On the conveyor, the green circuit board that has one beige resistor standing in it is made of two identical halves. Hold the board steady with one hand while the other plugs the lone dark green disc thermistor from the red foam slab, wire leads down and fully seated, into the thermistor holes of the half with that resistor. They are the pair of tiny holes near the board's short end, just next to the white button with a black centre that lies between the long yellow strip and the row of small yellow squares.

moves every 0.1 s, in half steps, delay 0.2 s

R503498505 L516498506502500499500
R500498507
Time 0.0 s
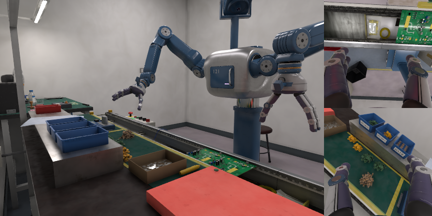C508 R455531510459553426410465525126t500425646i512574647m488574647e509432593 L595534402503600500442502581126t500575645i512426647m488426647e669453434

hold
R504498507
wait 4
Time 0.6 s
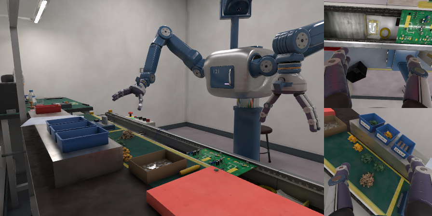C508 R455531510459553426410465525126t500425646i512574647m488574647e509432594 L596534402504600501442501581126t500575645i512426647m488426647e669453433

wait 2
R503494505 L517494508
R503484505e490496459 L517482508e452444500
R504468507e490482459 L517468508e452428500
R503456508e489470462 L519458507e451416501
R503448508e493464464 L519448507e449410502
R503442508e496462464 L516442506e450404504
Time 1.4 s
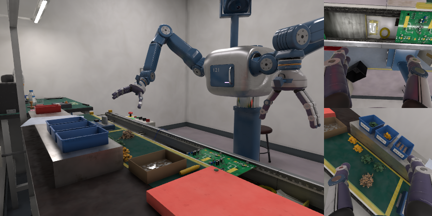C508 R455526510459553426410465525126t500425646i512574647m488574647e509427594 L596529402504600501442501581126t500575645i512426647m488426647e669448434

R504450507e494466461 L516448506e449408502
R504456507e490468459 L516452506e449410502
R504460507e488470456 L516454506e449412502
R502456506e489468457 L516452506e449410502
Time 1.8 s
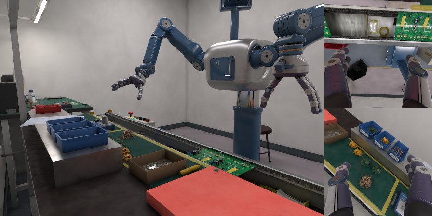C508 R455516510459553426410465525126t500425646i512574647m488574647e509417595 L596519402505600502442501581126t500575645i512426647m488426647e669438434

R502454506e491468458 L516450506e449408502
R503456508e489470457 L518452505e446410502
R504456507e489468457 L518450505e446408502
R504458507e488470456 L516452506e446406502
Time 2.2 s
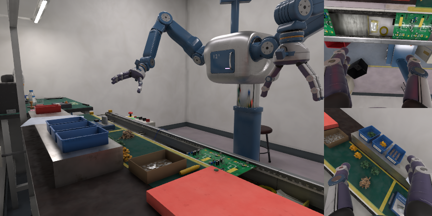C508 R455507510459553426410465525126t500425646i512574647m488574647e509407595 L596510402505600502442501581126t500575645i512426647m488426647e670429434

R504464507e485474452 L516460506e445408500
R503478508e484486451 L518474505e442422500
L519492507502498499500
hold
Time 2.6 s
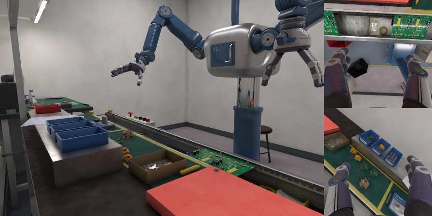C508 R455499510459553426410465525126t500425646i512574647m488574647e508400594 L595501402504600501442501581126t500575645i512426647m488426647e670421433

hold
hold
hold
L522498493494496499500t500491500i500510500m500510500
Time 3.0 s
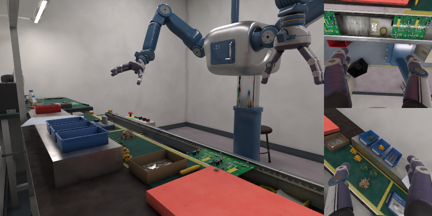C508 R455499510459553426410465525126t500425646i512574647m488574647e508400594 L595501401504600501441502581126t500575645i512426647m488426647e669420433

L522502476487490499500t500488500i500512500m500512500
L519504456478484500500t500489500i500511500m500511500
L519502442473480499500t500492499i500511499m500511499
L517500434468478499500t500493500i500511500m500511500
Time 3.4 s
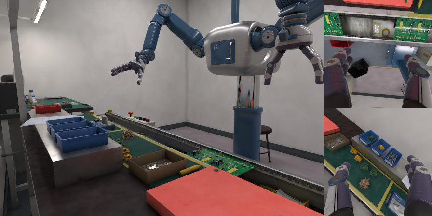C508 R455499510459553426410465525126t500425646i512574647m488574647e508400594 L596502397505600495438507578112t500566646i512436647m488436647e669420433

L514498434467480500500t500494500i500511500m500511500
L510494431466482503500t500493500i500512500m500512500
L507490431466484506500t500493500i500512496m500512496
L503486431464488507500t500492500i500512492m500512492
